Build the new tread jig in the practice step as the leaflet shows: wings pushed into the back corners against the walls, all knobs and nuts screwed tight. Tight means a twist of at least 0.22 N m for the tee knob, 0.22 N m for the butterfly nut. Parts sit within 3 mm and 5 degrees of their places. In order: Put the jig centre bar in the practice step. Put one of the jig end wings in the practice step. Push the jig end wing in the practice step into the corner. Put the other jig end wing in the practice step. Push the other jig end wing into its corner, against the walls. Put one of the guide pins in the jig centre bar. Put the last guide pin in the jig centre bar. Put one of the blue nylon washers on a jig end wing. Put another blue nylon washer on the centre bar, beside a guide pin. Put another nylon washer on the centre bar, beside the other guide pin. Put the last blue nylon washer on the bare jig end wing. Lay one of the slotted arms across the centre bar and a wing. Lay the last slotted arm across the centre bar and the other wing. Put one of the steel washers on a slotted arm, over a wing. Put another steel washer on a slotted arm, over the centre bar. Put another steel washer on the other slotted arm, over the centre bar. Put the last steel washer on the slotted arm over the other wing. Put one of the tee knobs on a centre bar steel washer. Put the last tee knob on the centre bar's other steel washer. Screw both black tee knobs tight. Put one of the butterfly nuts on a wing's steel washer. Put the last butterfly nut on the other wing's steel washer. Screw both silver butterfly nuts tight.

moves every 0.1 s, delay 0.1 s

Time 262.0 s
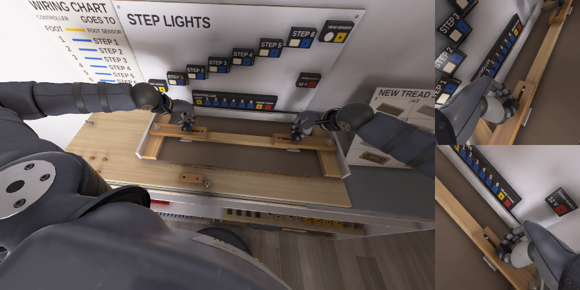C556 R572622348500600500490500599013t515532625i524560625m506559626r490541556l478541551e619563257 L465622359499600499430499429013t516468624i524440626m506439625r490459557l478459551e378552309 E526556

R500501500500533500500 L501499500500533499500
R500501500500534500500 L501499500500534500500
R500501499500536500500e483503522 L500499500500535500500t499486495
R500501499499537500500 L500499500500537499500e512499518
R500501500499543500500 L500499500500543500500
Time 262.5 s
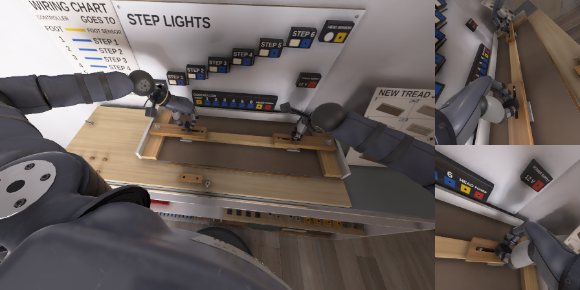C556 R573622348499600501551500586013t515532625i524560625m506559626r490543556l478542551e613567264 L465622360499600500401499484013t516468624i524440626m506439626r490457556l478458551e381553312 E526556

R500501500499550500500 L500499500500551500500
R500501500499555500500 L500499499499556500500e533504534
R499501500499554499500t502513496i499495498m500493497e461498532 L501499500500555500500t499488497i499507498m500506498
R499500500499536499500t501506499i499498500m500497499e475487522 L501499500500536500500t500495499i500503499m500502499
R499500499500511500500t500499500i500501500m500501500e493486509 L500498499500511501500t501500500i500499500m500499500
